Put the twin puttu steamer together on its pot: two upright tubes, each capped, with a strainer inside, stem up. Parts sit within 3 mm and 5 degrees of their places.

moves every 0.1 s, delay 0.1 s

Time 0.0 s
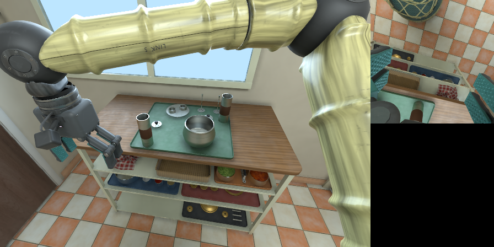C539 R441573309500600500401500515112e558507333

hold
B504500502
B515500507
B528500514
B541501520
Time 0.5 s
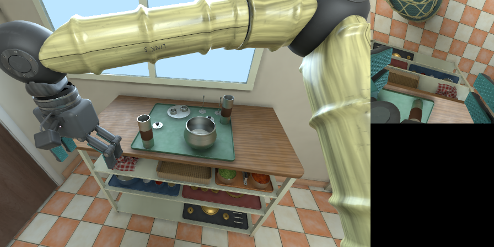C539 R441573309500600500401500515112e559507332

B550501525
R499500501 B556501527
B559502529
B557502529
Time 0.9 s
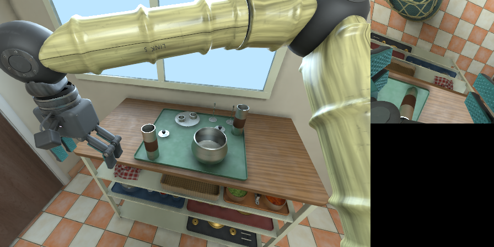C539 R441573309500600500401500515112e559507329

B552501524
B543501519
B531501515
B517500507
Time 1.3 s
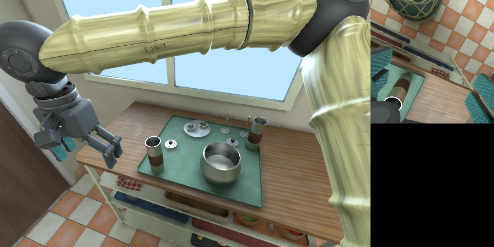C539 R441573309500600499401500515112e559507330

hold
hold
hold
hold
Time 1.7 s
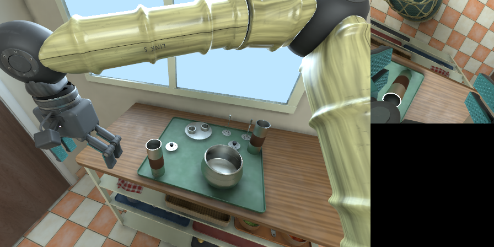C539 R441573309500600500401500515112e558507333

R507501511500503500460
R516501522500507500460
R524506533500510500460
R528513541500512500473
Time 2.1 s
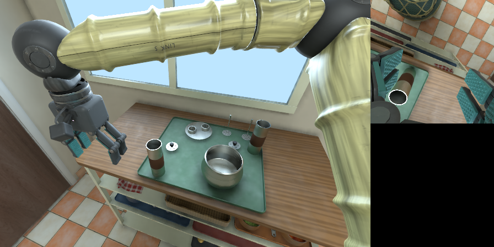C539 R444573314500600500402500520092e563508333

R529516543500513500500
R530516543500513500500
R531517543501513500500
R530518543501513499500
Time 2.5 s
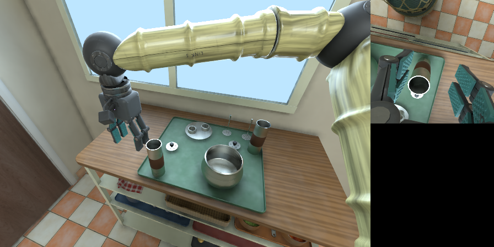C539 R456579332500600499408500538066e577513334

R529519543500513499500
R529519543500513500500
R530520542501512500500
R530520543501512500500
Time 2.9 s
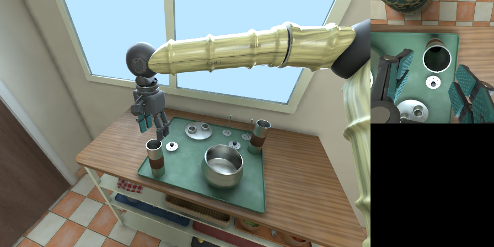C539 R471589354500600499418501558066e588519334

R529520542501513500500
R529521543501513499500
R529521542501513499500
R528522541501513500500
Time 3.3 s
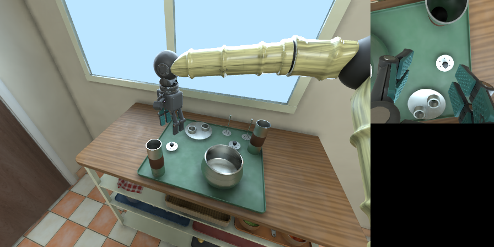C539 R484598373500600499431501572066e596525334

R528523541501512500500
R528523541501512500500
R528523541501512500500
R527524540500512500500
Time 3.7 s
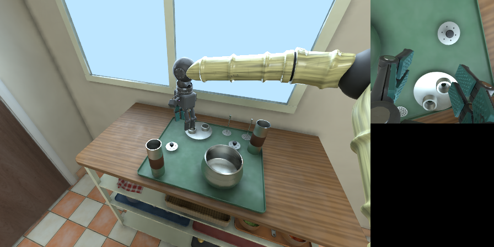C539 R497608391500600499446500584066e602532334

R527526540500512500500
R527528540501512499500
R526530538501511499500
R523531535501510500500
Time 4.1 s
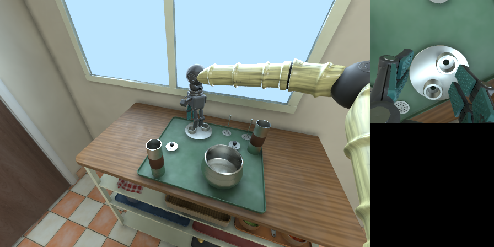C539 R509620408500600499462501593066e603540336

R516530526501508500500
R509524515501505500500
R503513506
R500504501
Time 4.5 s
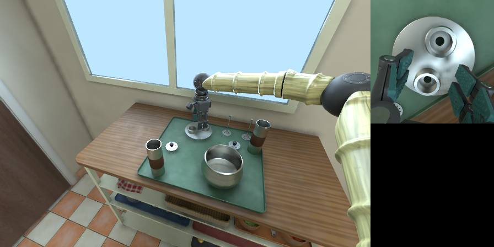C539 R516632418500600499472501596066e603548339

hold
hold
R497506499501500500500
R495514498
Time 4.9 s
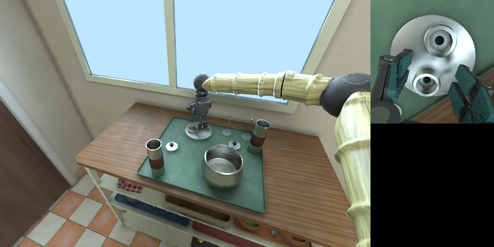C539 R516632418500600500472500596066e603548339

R496518498
R498516500
R500509500
hold
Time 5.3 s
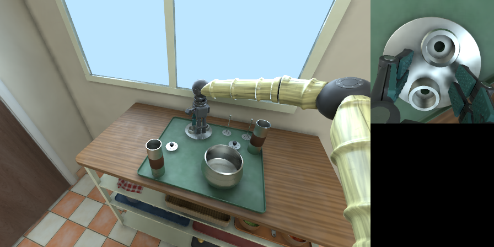C539 R514640418500600500472500596066e602551340

hold
hold
R499500500500500500460
R499500500500500500460
R500500500500500500460
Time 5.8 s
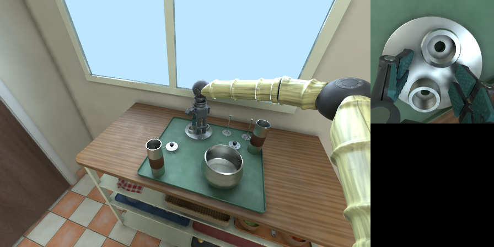C539 R514640418500600500472500596062e602551340

R500500500500500500460
R500500500500500500490
R500500500500500500490
R500494499500500500490
R500482499
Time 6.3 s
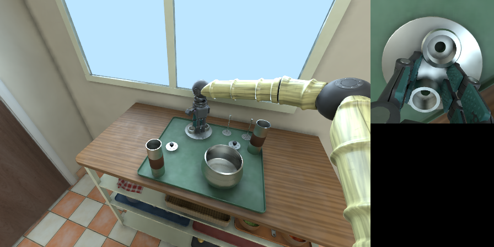C539 R514640418500600500472500596039e602552340

R500468494e506486494
R502457485e511479490
R504456475e517475485
R506461466
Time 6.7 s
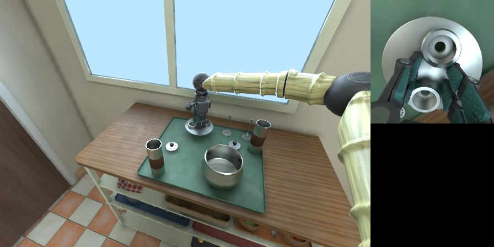C539 R515628415500600500472500596039e605545337

R506468459
R507472455
R508477453
R508480451
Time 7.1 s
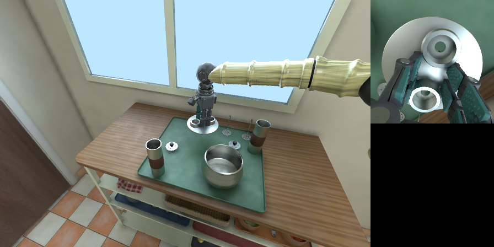C539 R518613398500600501472499596039e615535329

R508484449
R509487448
R509492448
R508497449e522496480
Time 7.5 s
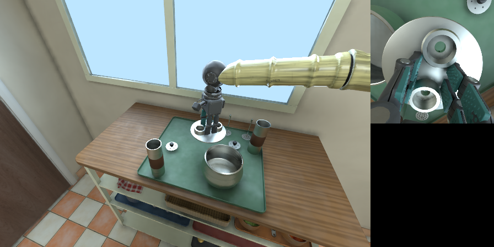C539 R522606376500600501472499596039e626528318

R507504456e518501485
R505511469
R503512483
hold
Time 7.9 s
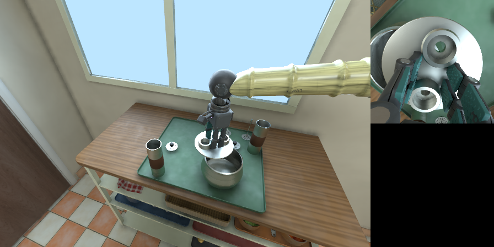C539 R525607358500600501472499596039e634528312

hold
R499499499
R499500499
R504500496
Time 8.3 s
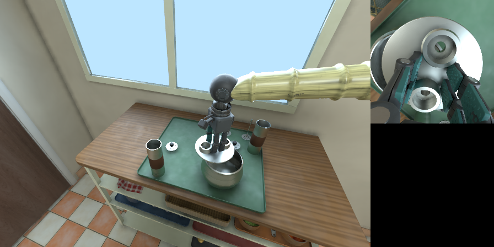C539 R525609356500600500472500596039e634528311

R512500490
R518502485
R521506482
R516510486
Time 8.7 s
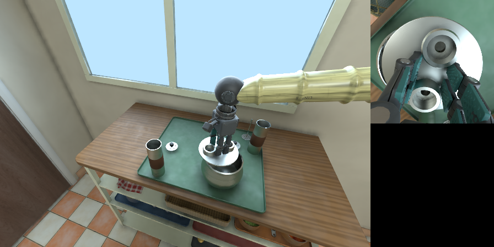C539 R530610352500600500472500596039e639529307

R507510494
R501510499
R499509500
R500506499
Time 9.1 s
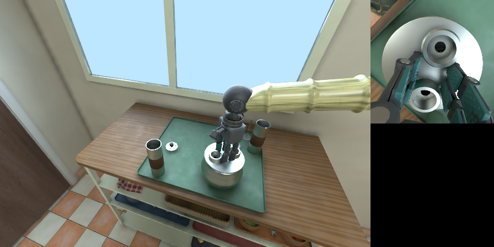C539 R534614349500600500472500596039e643531304

hold
R500502500
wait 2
R500503500500500500516
hold
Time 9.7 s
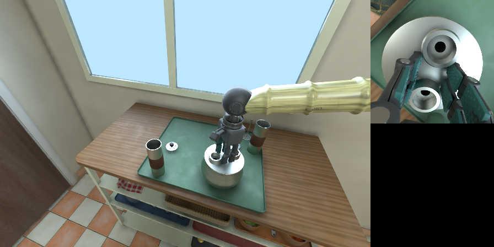C539 R534615349500600500472500596039e643532304

hold
hold
R499492500
R499480501
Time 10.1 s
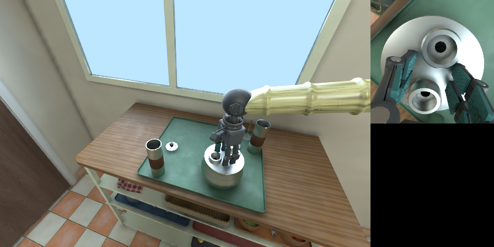C539 R534616349500600500472500596055e643532304

R502469508
R507463519e500490494
R511466533e499494498
R515478543e496498503
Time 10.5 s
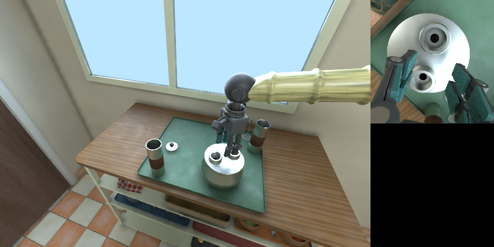C539 R535604353500600500472500596055e643528302

R517488549e494503508
R518495552501500499500e493506511
R518501552
R518504552
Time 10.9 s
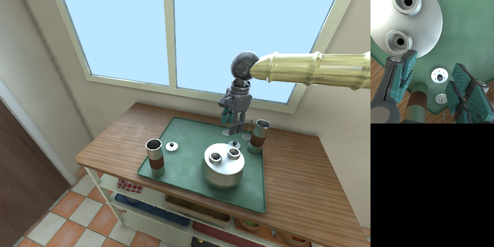C539 R543597373500600499472500596055e641529305

R518507552
R518510551
R518513551
R517515550
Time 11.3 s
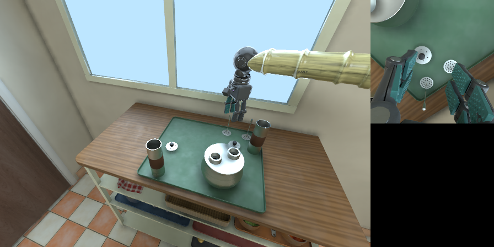C539 R551600396500600499472500596055e636532312

R514516543
R510516531
R507512519
hold
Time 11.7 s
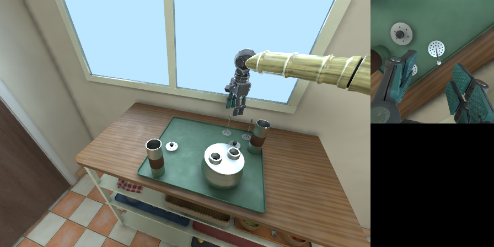C539 R557606414500600499472501596055e630537319

hold
hold
R499500500
hold
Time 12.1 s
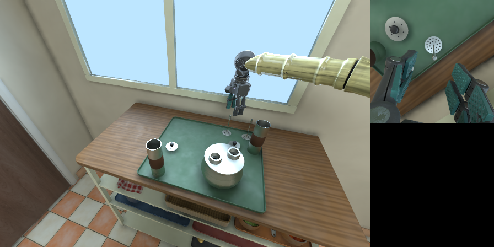C539 R558608416500600500472500596055e630538320

R499500501
hold
hold
R500500500
hold
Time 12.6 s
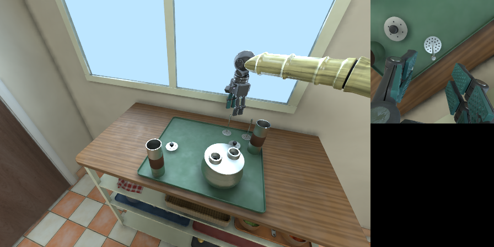C539 R558608416500600500472500596055e629538320

R500501500500500500480
R499509498
R499518497
R500523498
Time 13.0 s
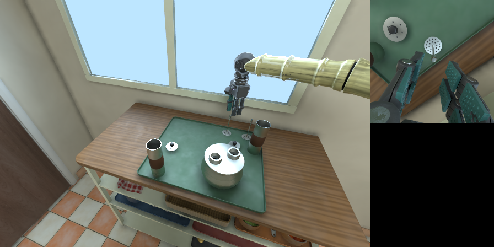C539 R558611416500600500472500596036e630539320

R500521500
R499513500
hold
hold
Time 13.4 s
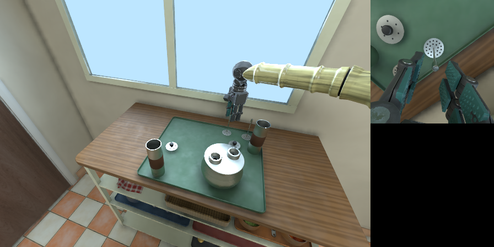C539 R558618416500600500472500596036e630542321

hold
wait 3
R500499500
Re501504501
hold
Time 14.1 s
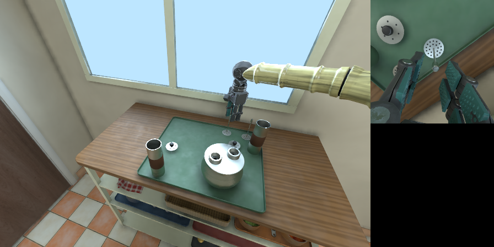C539 R558618416500600500472500596036e630542321

hold
hold
R499500499499500500464
hold
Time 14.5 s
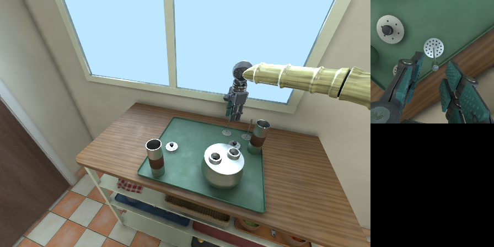C539 R558618416500600500472500596036e630543321

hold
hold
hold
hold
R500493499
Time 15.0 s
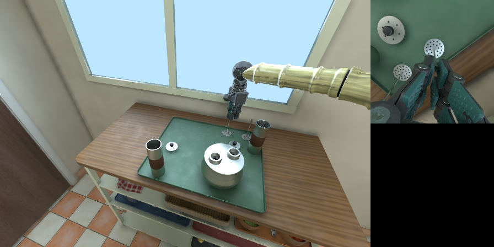C539 R558618416500600500472500596007e630543321

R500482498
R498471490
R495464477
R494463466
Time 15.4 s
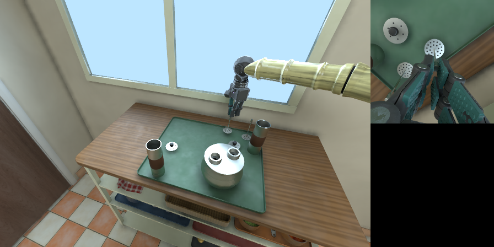C539 R557611414500600500472500596008e631540319

R494466460
R493470457
R492472456
R492474455
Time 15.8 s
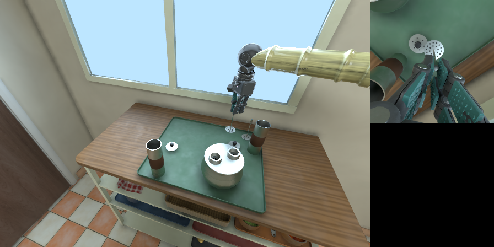C539 R555596397500600501472500596007e637531310

R492475454
R492477453
R492478452e514492478
R492481452
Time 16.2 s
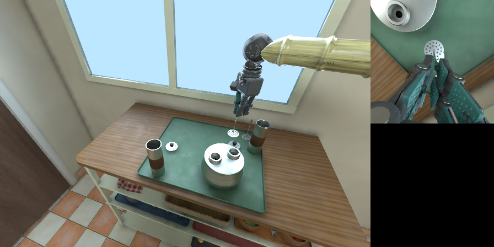C539 R552587380501600501472500596007e643525300

R491485452499500501500
R492492457
R494502468
R497507482
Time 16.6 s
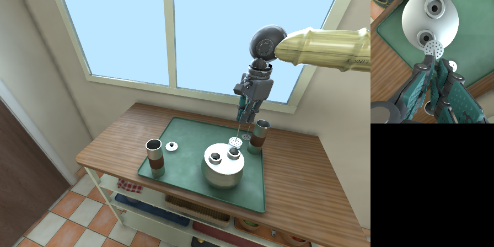C539 R548579357500600501472499596007e649522290

R499504494
hold
hold
hold
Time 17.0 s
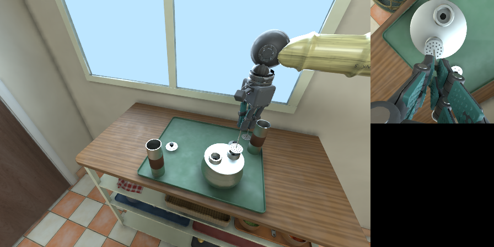C539 R548581352500600500472500596007e650522289

R497506499
R495511498
R496510498
R498506499
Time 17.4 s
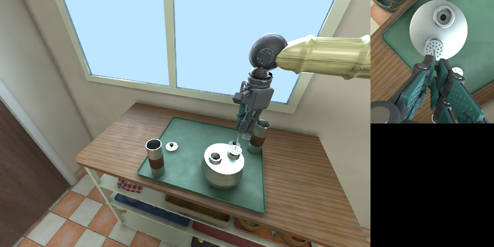C539 R547583352500600500472500596007e650523290

hold
hold
R499502500500500499528
hold
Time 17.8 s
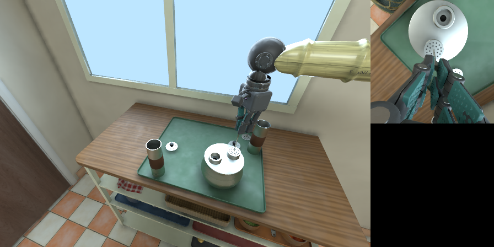C539 R546585352499600500472500596007e650523290

hold
hold
hold
hold
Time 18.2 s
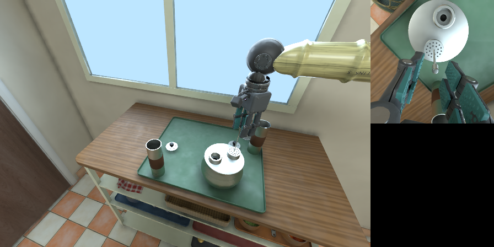C539 R546585352500600500472500596035e649523290

R500493500
R500481500
R509475504
R525478511
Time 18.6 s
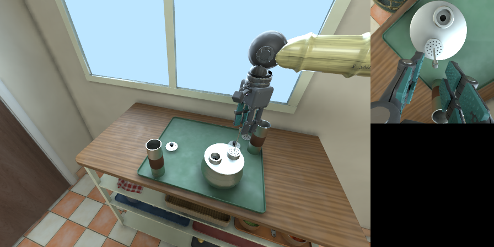C539 R547580352500600500472500596035e649522289

R539486519e516511485
R545497524
R543505529
R538509533
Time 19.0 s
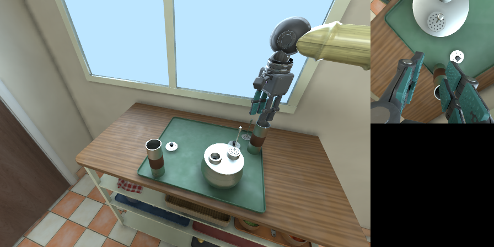C539 R563576361500600500472500596035e654525284

R532512537
R528516541
R524520543
R519522544
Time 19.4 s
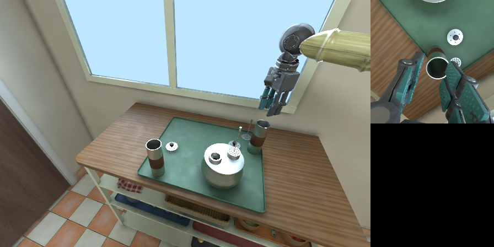C539 R578582378500600499472501596035e656530285

R512524544e489513525
R506527544
R503532543
R501536538
